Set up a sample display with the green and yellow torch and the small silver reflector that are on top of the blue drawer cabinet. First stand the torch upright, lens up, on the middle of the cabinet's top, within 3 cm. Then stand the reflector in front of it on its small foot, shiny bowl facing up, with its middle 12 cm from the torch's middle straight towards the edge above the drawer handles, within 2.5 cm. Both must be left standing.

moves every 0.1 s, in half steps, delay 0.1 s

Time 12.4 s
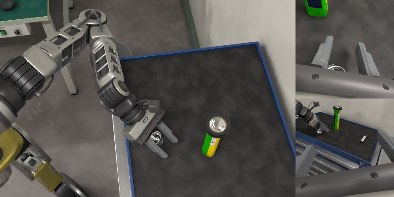C561 R433688259583508555554464424110e366753235 L509739336565561456444500417037e454719428

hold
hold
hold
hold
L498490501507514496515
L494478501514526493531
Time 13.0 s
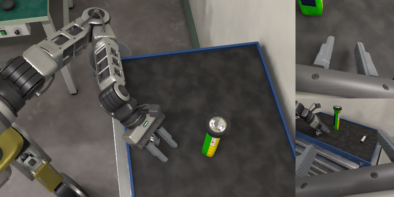C561 R433688259583508555554464424110e366753235 L509738335564562454440503420044e454718428

L494476501518530492500
L494478501518532492515
L493480503516532491500
L493480503516532491515
L493482503517530490500
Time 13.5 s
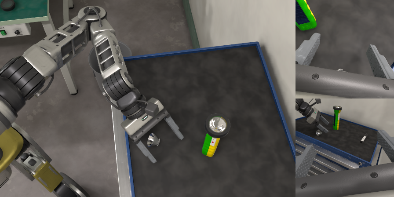C561 R433688259583508555554464424110e366753235 L507732336554566447420519443099e453716429

L493482503519530490500
L495484505518532492500
L495484503516532491500
L493484503516530491500
L493484503518530492500
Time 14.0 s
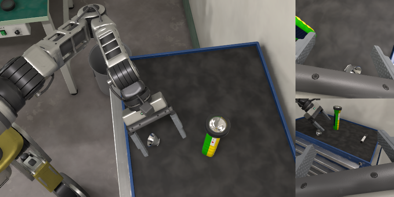C561 R433688259583508555554464424110e366753235 L505728336545570444411533470099e454715429

L493484504518532492500
L493484504517532490500
L493486504516530491500
L495486505516530491500
L492486506518532492500
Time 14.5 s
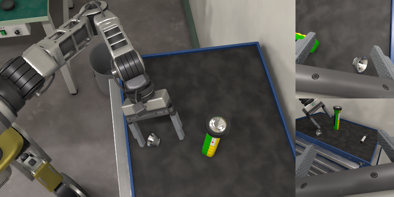C561 R433688259583508555554464424110e366753235 L503723338534576445410543503099e457711429

L492486506518530492500
L492486506516530491500
L492486506516532491500
L492486508517532490500
L492486508519530490500
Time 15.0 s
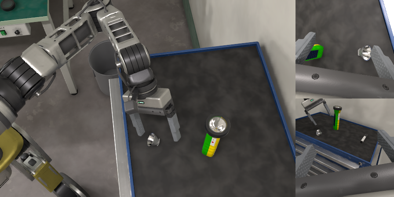C561 R433688259583508555554464424110e366753235 L501719340524583450421547540099e461704427

L490488510518530492500
L490490510516530491500
L489490512516530491500
L489490512518530492500
L489494514518532492500
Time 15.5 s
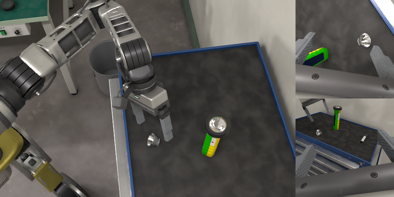C561 R433688259583508555554464424110e366753235 L498716343518589458441544568099e464698426

L486500515516532491500
L486506515516530491500
L488510516518530492500
L491514514518530492500
L491518510516530491500
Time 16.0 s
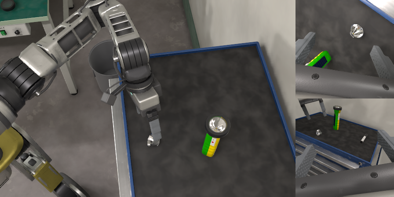C561 R433688259583508555554464424110e366753235 L494718347514594469468534588099e464697425

L494522509516530491500
L496524507518532492500
L497524505518532492500
L499524504516528491500
L500516502509516496500
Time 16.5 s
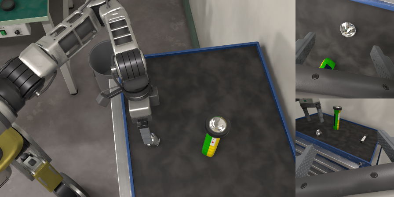C561 R433688259583508555554464424110e366753235 L493724349514597480498520598099e465695424

L500504500502506499500
L500500500
hold
L500502500500498500488
L502516499
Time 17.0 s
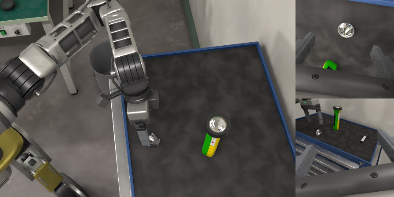C561 R433688259583508555554464424110e366753235 L493725349515597481501519598097e466695424

L505536497500500500488
L506550493
L506554491500502500487
L506550493
L506544493
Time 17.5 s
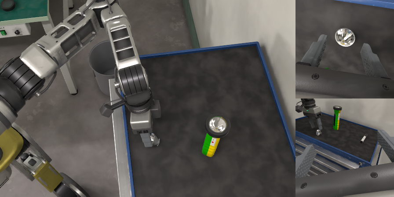C561 R433688259583508555554464424110e366753235 L495736347515597481501519598061e465696425

L505534495
L505524497
L502514499
hold
hold
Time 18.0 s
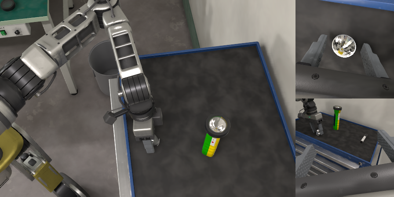C561 R433688259583508555554464424110e366753235 L496743346515597481501519598061e465697424

L500498500500500500474
hold
hold
hold
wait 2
L500484498498494501500
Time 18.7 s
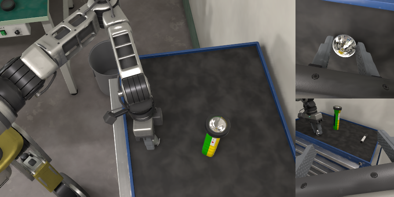C561 R433688259583508555554464424110e366753235 L496743346515597481501519598041e465697425

L500470498493488504500
L499472496488480509500
L499482496485474513500
L501486496483470512500
L501486494483470512500e490512510
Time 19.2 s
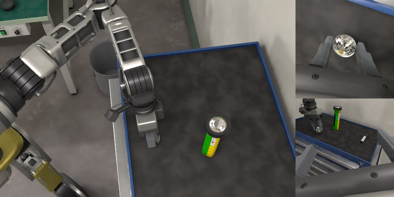C561 R433688259583508555554464424110e366753235 L496737345511596474483528595041e464698425

L501486494483470512500
L501488494482470514500
L503486495482470514500
L503488495483470512500
L504488493483468512500
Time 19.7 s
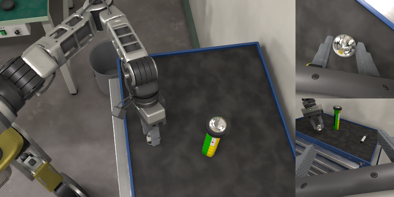C561 R433688259583508555554464424110e365753235 L496734344509592461453538579041e461703427

L504488493483468512500
L506488493481470512500
L506490493481470512500
L508492494483470512500
L508492492483470512500e488512506
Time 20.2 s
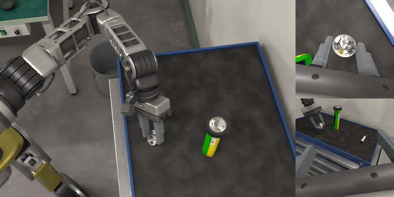C561 R433688259583508555554464424110e365753235 L498730342512584447426543551041e457710429

L510494492483470512500
L510496492483470512500
L510498490483470512500
L510500490482470514500
L510500492481470512500
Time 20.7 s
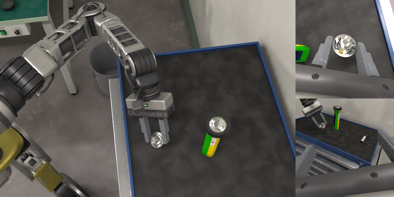C561 R433688259583508555554464424110e366753235 L501729339518577439411539523041e455713430

L510502494481470512500
L510504494483470512500
L510506494483470512500
L508508494483470512500
L508508494483470512500e485510505
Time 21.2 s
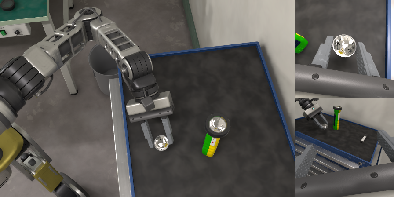C561 R433688259583508555554464424110e366753235 L503730338528569433405529490041e451719430

L509508496483470512500
L509508496483470512500
L509508496482470514500
L507510497482470514500
L506512499483468512500
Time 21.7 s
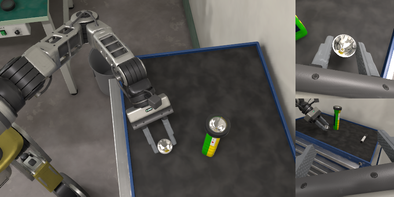C561 R433688259583508555554464424110e366753235 L506733336539562432410512459041e447723431

L507514497483470510500
L505522497488480507500
L502528499493490504500
L500520500
hold
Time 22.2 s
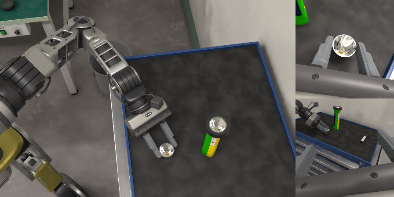C561 R433688259583508555554464424110e366753235 L507738336548557433419500442041e443728430

hold
hold
L502502500501500502500
L502508500503500503500
L502512500505500503500
L502510500
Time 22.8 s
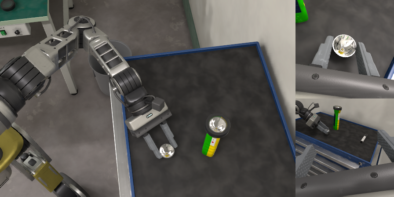C561 R433688259583508555554464424110e366753235 L507740336547559434419500442041e443728430

L500508500
L500508500
L500506500
L500504500
hold
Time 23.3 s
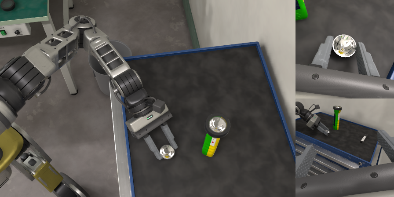C561 R433688259583508555554464424110e366753235 L507741336547560435419500442041e443728430

L500504500501500502500
hold
L500504500502500500523
hold
hold
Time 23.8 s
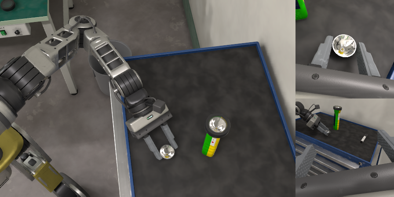C561 R433688259583508555554464424110e366753235 L507742336547560435419500442064e443728430

hold
hold
hold
L493478511500500500512
L485454521500500500523
L477440530
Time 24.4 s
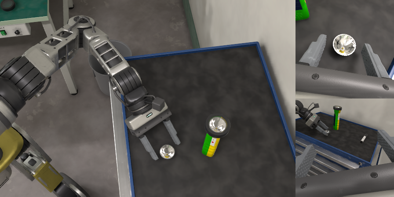C561 R433688259583508555554464424110e366753235 L506739338547560435419500442077e443728430

L473432537500500500512e482502506
L473434539
L473438537
L476446531
L482458527
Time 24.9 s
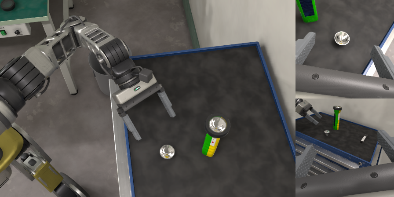C561 R433688259583508555554464424110e366753234 L498720348547560435419500442099e439729431

L491476514
hold
L500500500
hold
hold
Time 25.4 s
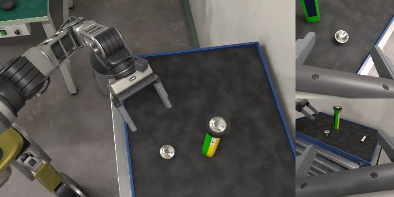C561 R433688259583508555554464424110e366753234 L497717350547560435419500442099e439730431

hold
hold
hold
hold
hold
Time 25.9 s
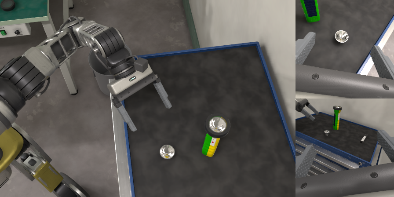C561 R433688259583508555554464424110e366753234 L497717350547560435419500442099e439730431

done
